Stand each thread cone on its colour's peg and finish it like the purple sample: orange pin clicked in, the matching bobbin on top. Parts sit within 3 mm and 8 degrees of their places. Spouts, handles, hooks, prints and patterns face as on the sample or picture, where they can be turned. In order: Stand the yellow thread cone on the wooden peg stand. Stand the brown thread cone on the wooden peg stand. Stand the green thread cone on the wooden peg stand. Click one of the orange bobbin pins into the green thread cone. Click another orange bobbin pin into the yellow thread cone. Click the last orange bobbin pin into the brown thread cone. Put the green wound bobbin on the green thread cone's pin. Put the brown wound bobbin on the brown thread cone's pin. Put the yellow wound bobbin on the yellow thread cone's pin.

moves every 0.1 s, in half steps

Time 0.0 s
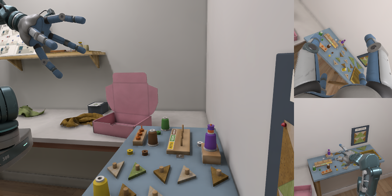C512 R438487406586550491491497400160t500407658i593500658m500593658r407500658e335497432

hold
B504500495
B513500483
B525499466
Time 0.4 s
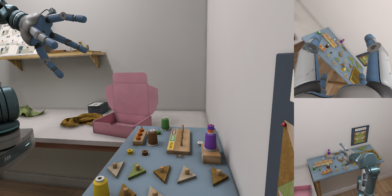C512 R441487402586550488488497401160t500407658i593500658m500593658r407500658e338497431

R506502498 B537498450
R503502497 B545498441
B550497436
B551497433
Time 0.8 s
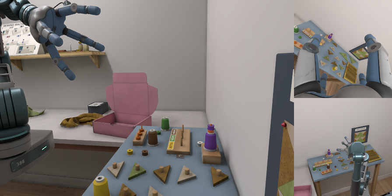C512 R458487378582550472469497405160t500407658i593500658m500593658r407500658e361497427

B549497436
B544498445
B536498456
B524499469
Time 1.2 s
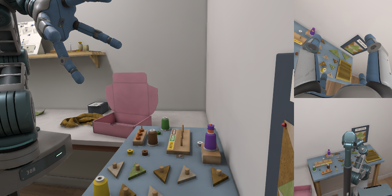C512 R470488355576550459454497411160t500407658i593500658m500593658r407500658e383497419

B512499486
R496498504
R499498504
hold
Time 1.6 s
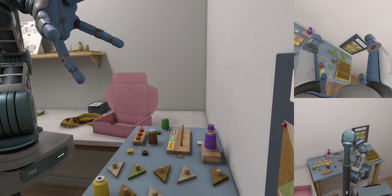C512 R471487354576550458453497412160t500407658i593500658m500593658r407500658e386497418

R501500499
hold
hold
R500506497494492506500t500502500i498500500m500498500r502500500 B500500500
R500512494487482510500t500512500i488500500m500488500r512500500
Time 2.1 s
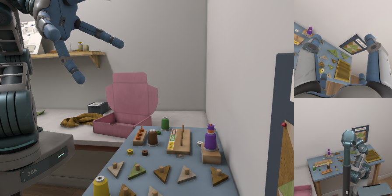C512 R471488354576550459455495411160t500407658i593500658m500593658r407500658e386496418

R497514491486476511500
R497516491484474512500t500511500i489500500m500489500r511500500
R499518493483474514500t500511499i490500499m500490499r510500499
R499520493481474515500t500511500i489500500m500489500r511500500
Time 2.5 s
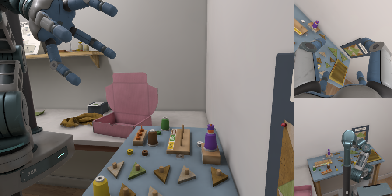C512 R470491353578553467473481406138t500422658i579500658m500579658r421500658e383494413

R500520492481472515500t500511500i489500500m500489500r511500500
R500520492481472515500t500512500i489500500m500489500r511500500
R500522492481472515500t500512500i489500500m500489500r511500500
R499522493481472515500t500511500i489500500m500489500r511500500
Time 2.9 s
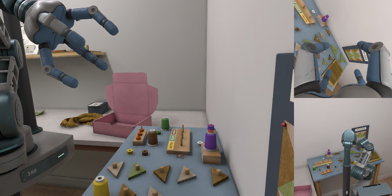C512 R470495351578557474493467406113t500435658i568500658m500568658r432500658e383489409

R497522491481472515500t500512500i489500500m500489500r511500500e513478485
R499522493481472515500t500512500i489500500m500489500r511500500e513478485
R502522493481474515500t500512500i488500500m500488500r512500500e500478480
R502524493481474515500t500512500i488500500m500488500r512500500e491480479
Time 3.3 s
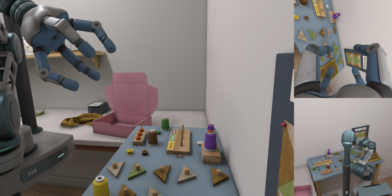C512 R470500350576562482517454413086t500450658i555500658m500555658r445500658e384485406

R499526493481472515500t500512500i488500500m500488500r512500500
R499526493481472515500t500512500i487500500m500487500r513500500
R499524493481472515500t500506500i487500500m500487500r513500500
R500526494481472515500t500504500i494500500m500494500r506500500
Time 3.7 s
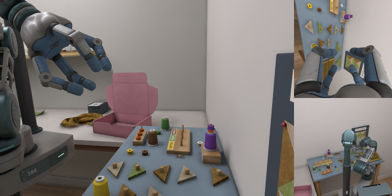C512 R470506349572569488539446426057t500464658i541500658m500541658r459500658e385481402

R500526494481474515500m500497499r503500499
R502526493481474515500t500506499i494500498m500494498r506500498
R500528494481472515500t500501500i497500500m500497500r503500500
R500528494481472515500
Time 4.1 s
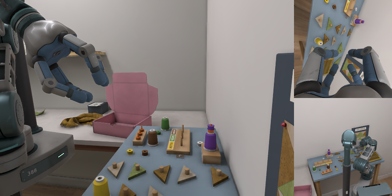C512 R470513347565576493561442446044t500469657i533500657m500533657r467500657e388478400

R500528494481472515500
R500530494480474517500
R500530494480474517500
R500530497481472515500
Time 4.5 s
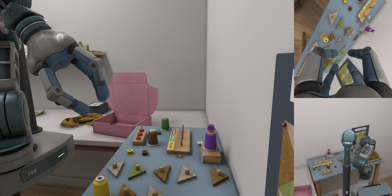C512 R470519346557582494577444469046t500467658i533500658m500533658r467500658e391476399

R502530496481472515500
R500532494481472515500
R502532496480474517500
R500532497480474517500
